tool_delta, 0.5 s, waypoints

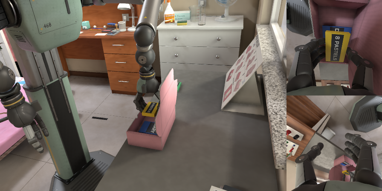R -387 475 593, 16 99 0, -41 7 91, 58, tips 0 -39 145, 23 37 147, 0 37 147, -23 37 146. L -24 552 858, 0 100 0, 94 0 -35, 52, tips 0 40 145, 23 -29 146, 0 -30 146, -23 -30 146. Base. Camera 1439, -5 49 87, 100 10 0

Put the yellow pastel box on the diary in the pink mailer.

R499501500500500500501t500500500i500500501m500500500r500501501 L500500540500500501485t500489499i500506499m500506499r500506499 B500500500
